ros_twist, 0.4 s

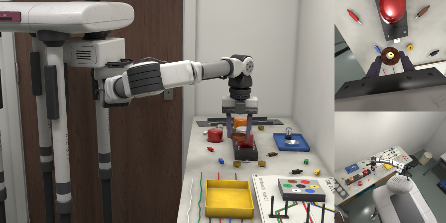R 665 28 961, 0 -1 -100, 97 23 0, 50. Base. Camera 906 -1405 1389, -31 92 -24, 95 32 0

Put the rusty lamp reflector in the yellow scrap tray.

twist: {linear: {x: 0.025, y: -0.236, z: -0.018}, angular: {x: 0.00, y: 0.02, z: 0.00}}
gripper: {position: 0.045}
cmd_vel: {linear: {x: 0.000, y: 0.000}, angular: {z: 0.000}}
